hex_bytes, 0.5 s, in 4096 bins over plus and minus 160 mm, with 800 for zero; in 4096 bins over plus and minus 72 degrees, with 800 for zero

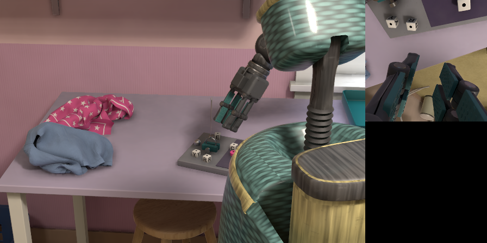R 118 705 1504, -50 84 -21, 51 9 -86, 30. Camera 870, 0 43 90, 100 1 0

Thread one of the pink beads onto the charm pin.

C4A76A8478A77699B3BC1
